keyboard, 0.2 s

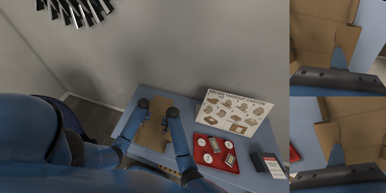R 160 791 324, 1 100 0, -94 1 34, 0. L -8 789 384, -1 100 0, -94 -1 33, 0. Base. Head 20 52. Camera 1701, 0 79 62, 100 0 0

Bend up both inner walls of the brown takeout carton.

R> a9 f4 w3 L> d9 f4 s3
